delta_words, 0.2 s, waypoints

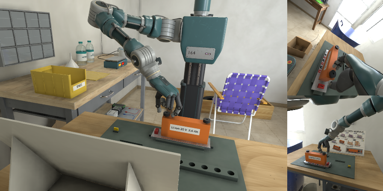R 99 310 670, -1 100 0, 88 1 -47, 42, tips 15 18 125, 23 75 125, 6 75 126, -10 40 66, -21 39 60. Base. Camera 1250, 1 35 94, 100 -4 0

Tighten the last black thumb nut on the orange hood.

R right 1 away 1 ccw 18 open 1t500500500i500500500m500500500r500500500l500500500 B500500500
